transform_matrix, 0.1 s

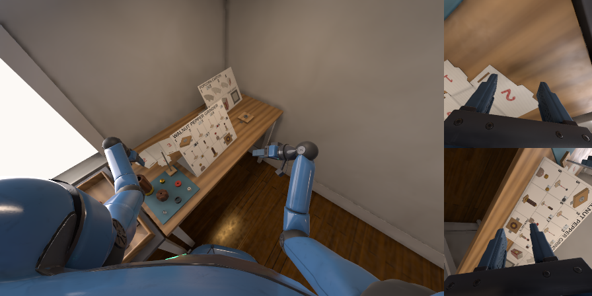R 566 -82 230, 34 65 -68, -35 76 55, 40. L 495 614 48, 14 0 -99, -28 96 -4, 67. Base. Camera 106 13 806, 62 12 -77, 18 -98 0
right matrix: -0.874 -0.345 0.341 0.566 -0.046 0.758 0.650 -0.082 -0.483 0.553 -0.679 0.230; gripper: 0.040
left matrix: -0.951 -0.275 0.140 0.495 -0.278 0.961 0.002 0.614 -0.136 -0.037 -0.990 0.048; gripper: 0.067
base: 0.000 0.000 0.000

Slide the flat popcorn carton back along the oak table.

right matrix: -0.874 -0.346 0.341 0.566 -0.046 0.759 0.650 -0.082 -0.483 0.553 -0.679 0.230
left matrix: -0.825 -0.561 0.073 0.509 -0.562 0.827 0.006 0.580 -0.064 -0.036 -0.997 0.055; gripper: 0.094
